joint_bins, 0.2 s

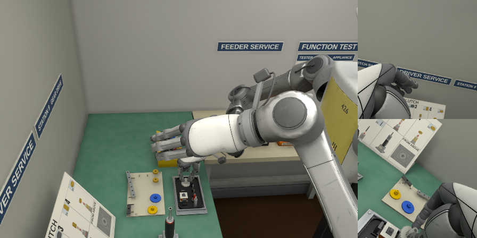R joints 36 40 -70 119 7 -78 78, 558 -95 903, 6 1 -100, 99 13 6, 0, tips 17 39 134, 17 62 135, 7 49 68, -11 46 60. L joints 45 75 -6 135 68 -79 105, 586 266 1394, 34 -66 -67, -90 -43 -3, 104, tips 9 10 133, 25 -112 135, 7 -113 135, -11 -113 131. Torso joints 833. Camera 600 762 1776, 0 -83 -56, -100 -2 4

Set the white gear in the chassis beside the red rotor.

122 126 121 135 116 122 134 0 128 128 128 128 128 128 128 128 128 128 128 128 129 128 128 128 128 128 128 255 128 128 128 128 128 128 128 128 128 128 128 128 127
